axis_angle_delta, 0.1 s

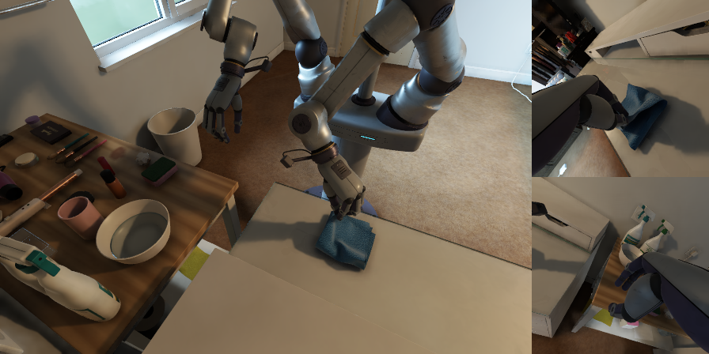R 488 -228 917, 8 10 -99, 100 -4 8, 36, tips 17 26 137, 25 79 138, 6 80 138, -14 80 133. L 509 118 808, -3 11 -99, -33 -94 -10, 0, tips 16 -45 138, 23 -59 139, 5 -56 139, -12 -53 133. Camera 924 191 1358, -56 -40 -73, -54 84 -5

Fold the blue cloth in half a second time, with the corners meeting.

right position: 1.0 2.4 0.1; rotation: 0.90 -0.43 0.08 5.7; gripper: 4.0; thumb: 0.0 -0.3 0.0; index: 0.0 0.2 0.0; middle: 0.0 0.0 0.0; ring: 0.0 0.0 0.0
left position: 1.1 0.2 2.5; rotation: 0.32 0.39 -0.86 12.1; thumb: 0.4 -3.5 -1.6; index: -0.2 2.1 -0.9; middle: 0.0 1.1 -0.6; ring: 0.0 0.0 0.0
